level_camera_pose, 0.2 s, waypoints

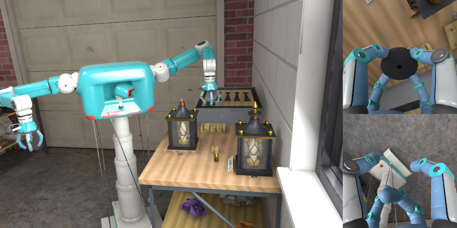R -709 501 1215, 1 100 -1, -36 1 93, 15, tips 0 -46 123, 30 0 123, 0 -17 79, -29 0 123. L 200 418 1510, 1 100 1, -100 1 -2, 46, tips 0 29 123, 30 0 122, 0 -31 123, -30 0 122. Base. Camera 645, -2 30 95, 100 6 0
R323625554501600499464501593015t500500500i500500500m500500500r500500500 L550604628501600501400501498046t500500500i500500500m500500500r500500500 B500500500

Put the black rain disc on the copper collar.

Rt500500499 L539598622501600500400501496032t500482493i477500490m500525490r523500491
